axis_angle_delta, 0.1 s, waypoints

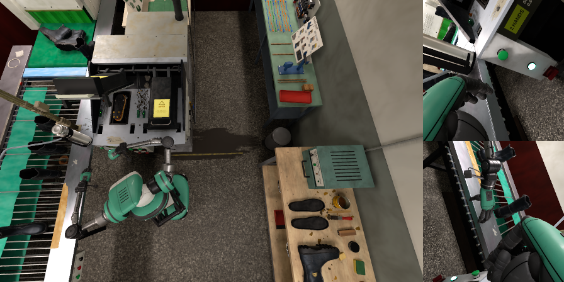R 474 63 1045, 36 18 -91, -9 98 15, 0, tips 21 44 80, 18 47 124, 6 44 74, -10 40 66, -22 39 59. L 528 433 820, 31 28 -91, -84 53 -12, 96, tips 16 12 123, 21 -106 124, 4 -106 126, -13 -107 121, -28 -103 103. Base. Camera -168 -472 2448, 22 -15 -96, -53 -85 1

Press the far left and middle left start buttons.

right position: 1.2 -0.2 -7.4; rotation: -0.05 -0.76 -0.65 10.1; thumb: 0.1 0.0 0.0; index: 0.0 0.1 0.1; middle: 0.0 0.0 0.0; ring: 0.0 0.0 0.0; little: 0.0 0.0 0.1
left position: 4.6 -3.2 -5.2; rotation: -0.27 -0.30 0.91 3.6; thumb: 0.0 0.1 0.0; index: 0.0 -0.1 0.0; middle: 0.1 0.0 0.0; little: 0.0 -0.2 0.0
base: 0.0 0.0 0.0
